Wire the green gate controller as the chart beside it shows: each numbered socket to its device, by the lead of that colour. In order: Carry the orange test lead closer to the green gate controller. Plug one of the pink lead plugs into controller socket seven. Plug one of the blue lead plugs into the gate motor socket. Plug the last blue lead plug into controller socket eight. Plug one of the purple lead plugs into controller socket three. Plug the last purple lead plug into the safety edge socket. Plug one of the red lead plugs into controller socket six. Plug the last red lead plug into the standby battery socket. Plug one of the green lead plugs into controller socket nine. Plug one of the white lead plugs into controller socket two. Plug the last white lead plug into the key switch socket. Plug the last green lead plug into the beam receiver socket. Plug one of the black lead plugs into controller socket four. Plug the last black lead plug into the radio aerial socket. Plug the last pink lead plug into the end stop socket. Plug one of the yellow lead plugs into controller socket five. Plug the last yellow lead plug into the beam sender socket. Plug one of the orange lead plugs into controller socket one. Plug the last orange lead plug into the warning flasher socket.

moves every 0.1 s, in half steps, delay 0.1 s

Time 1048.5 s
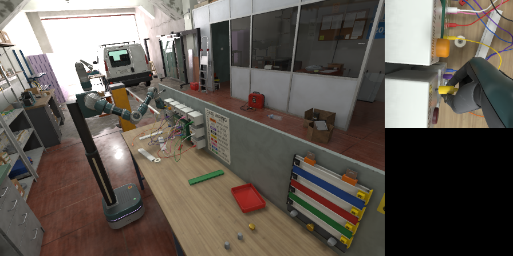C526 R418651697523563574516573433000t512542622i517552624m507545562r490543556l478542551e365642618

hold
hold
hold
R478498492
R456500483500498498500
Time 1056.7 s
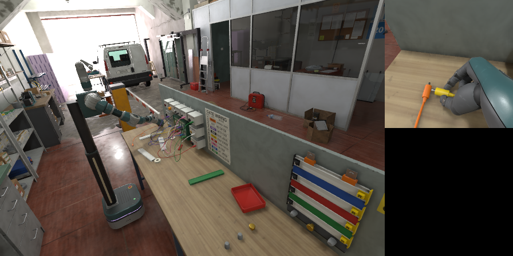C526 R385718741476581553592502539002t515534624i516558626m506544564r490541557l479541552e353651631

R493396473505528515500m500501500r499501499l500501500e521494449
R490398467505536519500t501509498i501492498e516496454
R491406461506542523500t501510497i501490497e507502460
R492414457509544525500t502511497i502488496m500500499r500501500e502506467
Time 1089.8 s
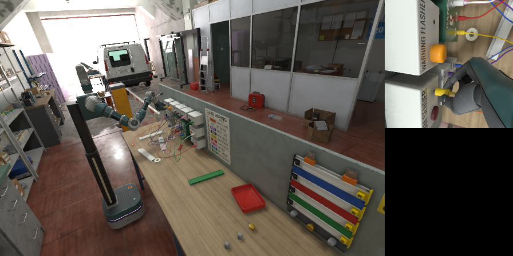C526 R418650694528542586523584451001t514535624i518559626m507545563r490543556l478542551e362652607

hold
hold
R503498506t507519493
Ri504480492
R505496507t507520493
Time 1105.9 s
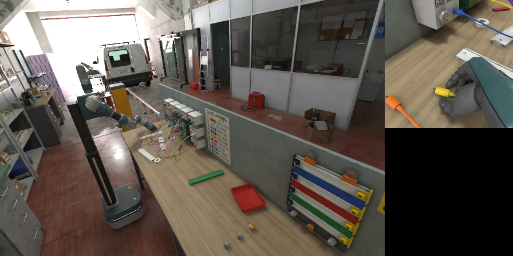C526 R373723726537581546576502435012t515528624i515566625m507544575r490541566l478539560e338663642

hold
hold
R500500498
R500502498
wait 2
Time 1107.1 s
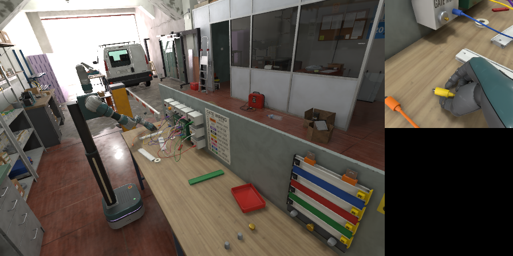C526 R374723726537581546576502435007t515531624i515564625m507544575r490541566l478539560e338663642

Rt500504500i501494500
Rt500500499
Rt500504498i501495498m500500499l500500499
Rt501509497i501491497m500500497r500500498l501500497
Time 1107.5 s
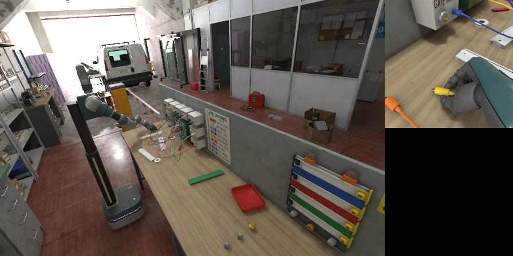C526 R374723726538581546576502435003t515534625i516561626m507544575r490541566l478539560e339663642

Rt501513496i501489496r500500497
Rt501512497m500500497
Rm500500497r500500497l501500497
Rm500500497r500500497
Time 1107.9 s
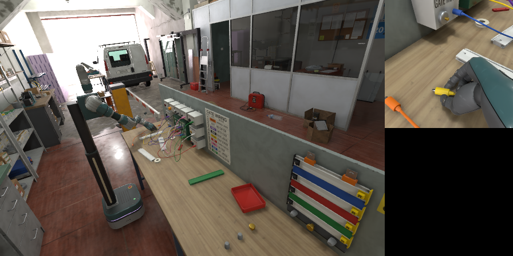C526 R374723726537581546576502435002t515535624i516560626m507544572r490540563l479539557e338663642

Rm500500497
Rm500500497r500500497l500500498
R496498501t501512496i502488496m500500497l500500498
R496476499t501513496i502487495m500500497r500501497l500500498
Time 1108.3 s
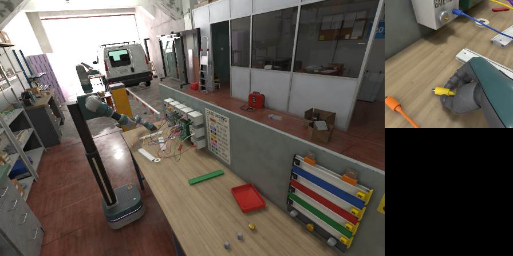C526 R374723726537581546576502435002t515535624i516560626m507544567r490540559l479539554e338663642

R497448494502500502500t501511496i502488496m500500497l500501498
R501418486507500507500t501507498i501493498m500500497e543486466
R506400477514498512500t501506498i501494498m500501498r499501499e554484450
R511392470522498518500t501508498i501492498l500501500e555484433
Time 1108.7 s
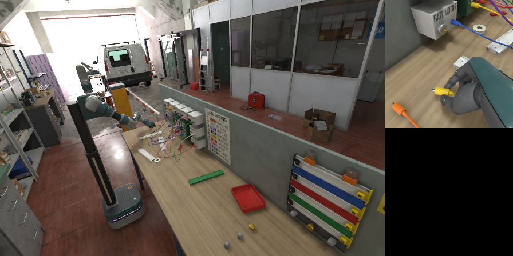C526 R373711724535580549576507435002t515535624i516560625m507544564r490541557l479540552e343662638

R514394463529498523500t501510497i501490497r500501499e547486424
R516394463531498527500t502511496i502489496r500502499l500501499e541486422
R517396460534498529500t501512496i502487495e535486425
R521398458534498529500t501514496i502486495e530486428
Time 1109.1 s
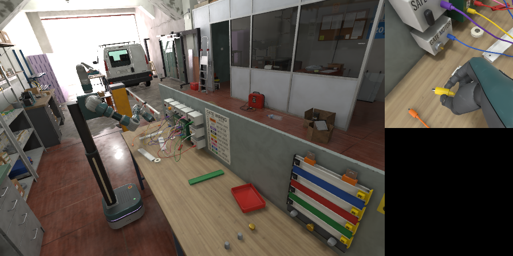C526 R376688717520573565573533440002t515535624i516560625m507545563r490543556l478541551e353659623

R524402455531502527500e525486433
R534408451529508527500t502514496e517486438
R543416448529514527500e514486443
R555426441525518526500t502511496i502489496m500500499e512486445
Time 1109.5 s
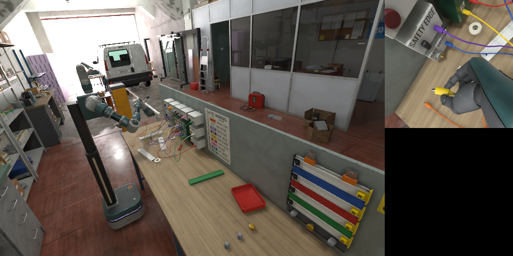C526 R383668707509560580562559449002t515535624i516560625m507545563r490543556l478542551e358656609

R560434438523522526500t502513496i502487496e510486452
R566438439521524527500t501508497i501491497e509484458
R569444445521524525500t501507498i501493498e510482468
R575460464516520520500t501505498i501494498m500500501r500499501l500500501
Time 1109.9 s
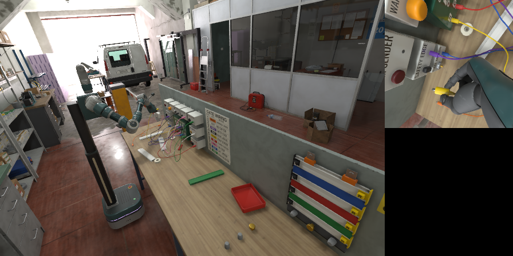C526 R396653695512548587541578452002t515535624i516560625m507545562r490543556l478542551e361653598

R576478484509516517500t501507498i501492498
R561494501504510509500t501506498i501494498m500500502
R540502509501506504500r500500501l501500501
R518504507i501493498
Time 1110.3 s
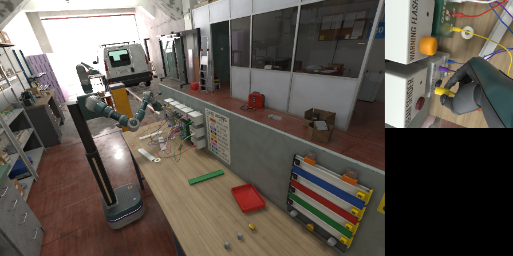C526 R411649692516543589528584454003t515535624i516560625m507545564r490542557l478542552e363649598

hold
hold
hold
hold
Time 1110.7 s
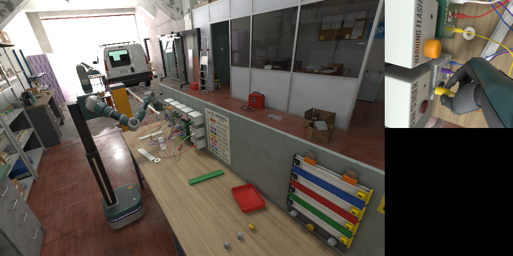C526 R413650692517544588527584453003t515535624i516560625m507545564r490543558l479542552e364649600

hold
hold
R496498503
hold
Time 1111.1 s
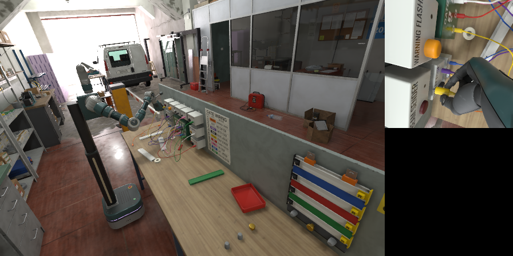C526 R413650692517544588527584453003t515535624i516560625m507545564r490543558l479542552e364649600

hold
hold
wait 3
R501498504495508507500
R505496505490514514500
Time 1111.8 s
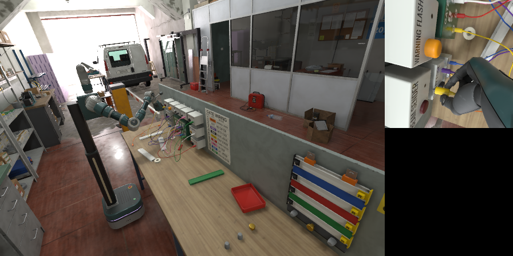C526 R413650693517544588527584453003t515535624i516560625m507545564r490543558l479542552e364649600

R508496509492512512500
R507498507
R505498505
R503496504
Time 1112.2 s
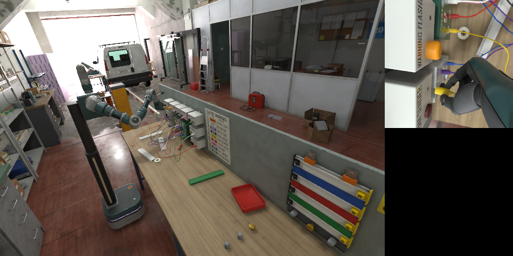C526 R415650694520549585518583448003t515535624i516560625m507545564r490543558l479542552e366646605

R500498502
hold
hold
R498500500
R500498502
